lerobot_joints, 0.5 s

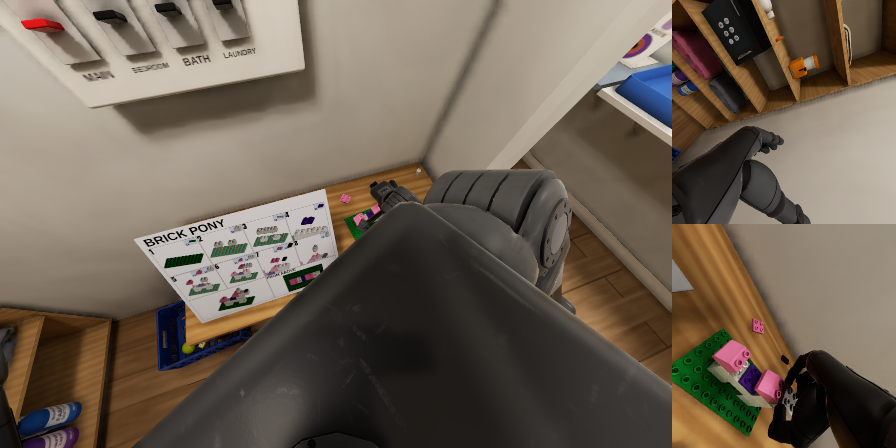R joints -39 20 17 131 -6 -67 17, 209 -437 817, -14 -37 -92, 95 -32 -1, 16, tips 18 25 107, 17 67 108, 7 45 62, -10 42 56, -22 41 51. L joints 11 37 -9 122 -16 -62 163, 533 356 1128, 97 -21 14, -25 -88 40, 96, tips 15 12 123, 21 -106 124, 4 -106 125, -13 -107 122, -28 -104 102. Torso joints 364. Base. Head -44 62. Camera 37 -45 1437, 34 -33 -88, -69 -72 0
{"right_j1.pos": -39.5, "right_j2.pos": 20.2, "right_j3.pos": 17.3, "right_j4.pos": 131.3, "right_j5.pos": -5.9, "right_j6.pos": -66.8, "right_j7.pos": 17.1, "right_grip.pos": 17, "right_thumb_x.pos": 17.6, "right_thumb_y.pos": 24.8, "right_thumb_z.pos": 106.9, "right_index_x.pos": 17.4, "right_index_y.pos": 66.7, "right_index_z.pos": 108.1, "right_middle_x.pos": 6.6, "right_middle_y.pos": 44.9, "right_middle_z.pos": 62.4, "right_ring_x.pos": -9.9, "right_ring_y.pos": 42.2, "right_ring_z.pos": 56.4, "right_little_x.pos": -21.6, "right_little_y.pos": 41.4, "right_little_z.pos": 51.1, "left_j1.pos": 11.0, "left_j2.pos": 37.0, "left_j3.pos": -8.6, "left_j4.pos": 122.5, "left_j5.pos": -15.8, "left_j6.pos": -61.7, "left_j7.pos": 163.3, "left_grip.pos": 100, "left_thumb_x.pos": 15.1, "left_thumb_y.pos": 12.0, "left_thumb_z.pos": 123.1, "left_index_x.pos": 21.1, "left_index_y.pos": -105.7, "left_index_z.pos": 124.2, "left_middle_x.pos": 4.0, "left_middle_y.pos": -106.2, "left_middle_z.pos": 125.3, "left_ring_x.pos": -12.5, "left_ring_y.pos": -106.9, "left_ring_z.pos": 121.5, "left_little_x.pos": -28.1, "left_little_y.pos": -104.4, "left_little_z.pos": 102.2, "t1.pos": 364.4, "forward.pos": 0.0, "left.pos": 0.0, "turn_left.pos": 0.0, "pan.pos": -44.0, "tilt.pos": 61.9}

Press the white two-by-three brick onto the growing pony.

{"right_j1.pos": -39.4, "right_j2.pos": 19.7, "right_j3.pos": 16.8, "right_j4.pos": 130.2, "right_j5.pos": -6.7, "right_j6.pos": -65.6, "right_j7.pos": 17.3, "right_grip.pos": 1, "right_thumb_x.pos": 18.0, "right_thumb_y.pos": 36.2, "right_thumb_z.pos": 102.3, "right_index_x.pos": 19.6, "right_index_y.pos": 54.5, "right_index_z.pos": 102.6, "right_middle_x.pos": 6.6, "right_middle_y.pos": 44.9, "right_middle_z.pos": 62.4, "right_ring_x.pos": -10.4, "right_ring_y.pos": 41.7, "right_ring_z.pos": 56.8, "right_little_x.pos": -20.9, "right_little_y.pos": 40.6, "right_little_z.pos": 51.8, "left_j1.pos": 11.0, "left_j2.pos": 36.9, "left_j3.pos": -8.6, "left_j4.pos": 122.4, "left_j5.pos": -15.8, "left_j6.pos": -61.7, "left_j7.pos": 163.3, "left_grip.pos": 100, "left_thumb_x.pos": 15.1, "left_thumb_y.pos": 12.0, "left_thumb_z.pos": 123.1, "left_index_x.pos": 21.1, "left_index_y.pos": -105.7, "left_index_z.pos": 124.2, "left_middle_x.pos": 4.0, "left_middle_y.pos": -106.2, "left_middle_z.pos": 125.3, "left_ring_x.pos": -12.5, "left_ring_y.pos": -106.9, "left_ring_z.pos": 121.5, "left_little_x.pos": -28.1, "left_little_y.pos": -104.4, "left_little_z.pos": 102.2, "t1.pos": 364.3, "forward.pos": 0.0, "left.pos": 0.0, "turn_left.pos": 0.0, "pan.pos": -43.9, "tilt.pos": 61.9}
